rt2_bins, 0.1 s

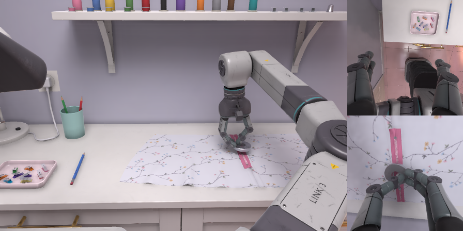R 746 -425 40, 0 -11 -99, 0 99 -11, 0, tips 0 -10 144, 12 7 145, -12 7 145. L 488 270 256, 18 0 -98, 0 -100 0, 126, tips 0 75 145, 12 -74 147, -12 -74 147. Camera 13 -216 433, 92 -2 -38, -2 -100 0

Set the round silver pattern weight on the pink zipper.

0 128 128 125 128 128 128 255 128 128 128 128 128 128 128 128 128 128 128 128 128 128 128 0 128 128 128 128 128 128 128 128 128
